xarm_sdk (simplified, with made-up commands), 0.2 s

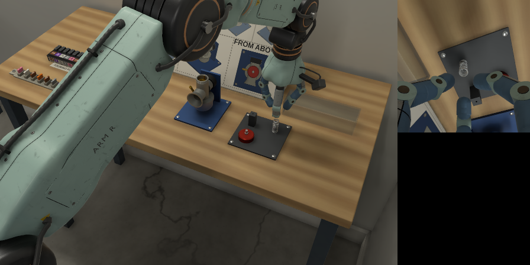R 633 13 910, 0 0 -100, -82 58 0, 26, tips 0 -20 147, 18 11 146, -18 11 147. Base. Camera -19 -341 1556, 51 48 -71, 66 -75 -3
arm.set_servo_cartesian([632.7, 12.9, 909.6, 179.9, 0.2, -125.2])
arm.set_gripper_position(153)
arm.move_thumb(0.0, -20.5, 147.0)
arm.move_index(18.1, 10.6, 146.1)
arm.move_middle(-18.0, 10.6, 146.6)
base.move(0.0, 0.0, 0.0)

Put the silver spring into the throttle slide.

arm.set_servo_cartesian([633.4, 10.9, 894.6, 180.2, 0.2, -125.2])
arm.set_gripper_position(152)
arm.move_index(18.0, 10.5, 146.1)
arm.move_middle(-17.9, 10.4, 146.7)
